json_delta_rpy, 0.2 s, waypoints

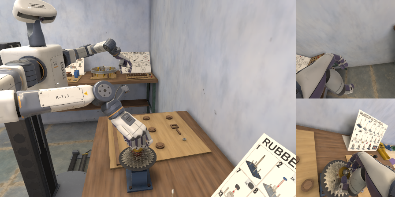R 524 -448 146, 7 12 -99, 83 -56 0, 15, tips 17 26 106, 17 69 108, 6 43 74, -10 40 65, -22 39 58. L 467 361 237, 1 -1 -100, -86 -50 -1, 55, tips 15 -12 124, 24 -82 125, 7 -82 125, -10 -40 66, -21 -39 59. Base. Camera 513 -963 526, 9 93 -36, 100 -9 0

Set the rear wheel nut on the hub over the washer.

{"right": {"position": {"x": 0.0, "y": 0.0, "z": 8.1}, "rotation": {"roll": 0.0, "pitch": 0.1, "yaw": 0.0}, "thumb": {"thumb_x": -0.3, "thumb_y": 0.0, "thumb_z": 0.0}, "index": {"index_x": 0.3, "index_y": -0.6, "index_z": 0.1}, "middle": {"middle_x": 0.0, "middle_y": 0.1, "middle_z": 0.2}, "ring": {"ring_x": 0.0, "ring_y": -0.2, "ring_z": 1.2}, "little": {"little_x": 0.6, "little_y": 0.0, "little_z": 0.8}}, "left": {"position": {"x": 0.0, "y": 0.1, "z": 0.2}, "grip": 0.58, "thumb": {"thumb_x": 0.1, "thumb_y": -0.1, "thumb_z": 0.0}, "index": {"index_x": 0.0, "index_y": -0.2, "index_z": 0.0}, "middle": {"middle_x": 0.0, "middle_y": -0.2, "middle_z": 0.0}, "ring": {"ring_x": -0.1, "ring_y": -0.2, "ring_z": -0.4}, "little": {"little_x": -0.1, "little_y": -0.5, "little_z": -0.4}}, "base": {"forward": 0.0, "left": 0.2, "turn_left": 0.0}}
